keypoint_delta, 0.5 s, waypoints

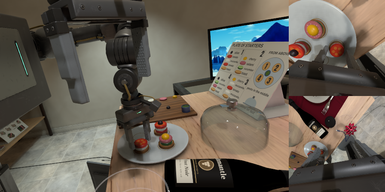R -44 44 236, 0 100 0, -61 0 -80, 110. L -61 306 501, 0 100 -1, -78 0 -62, 55. Base. Camera 349, -5 30 95, 99 15 0

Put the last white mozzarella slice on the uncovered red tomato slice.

R500500500 L507462559495499499505499506 B500500500
